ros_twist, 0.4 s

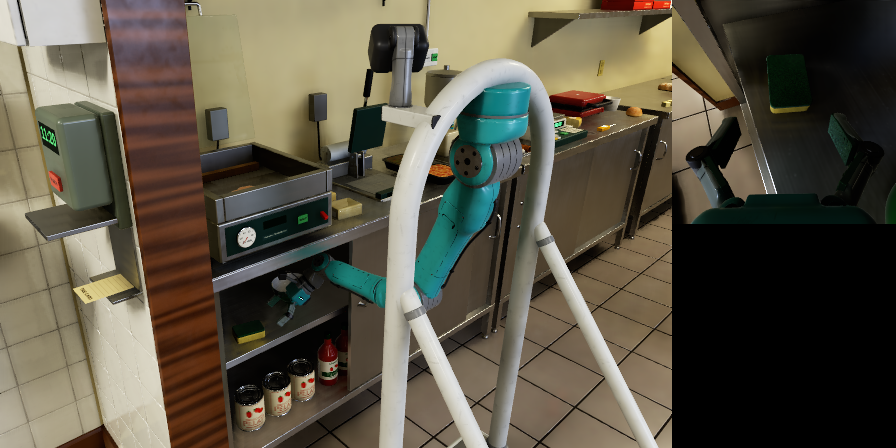R 924 157 615, 32 70 -64, 94 -33 10, 96. Camera -333 1002 1590, 69 -61 -40, -66 -75 0

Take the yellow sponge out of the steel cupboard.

twist: {linear: {x: 0.052, y: 0.070, z: 0.007}, angular: {x: 0.06, y: 0.20, z: -0.08}}
gripper: {position: 0.096}
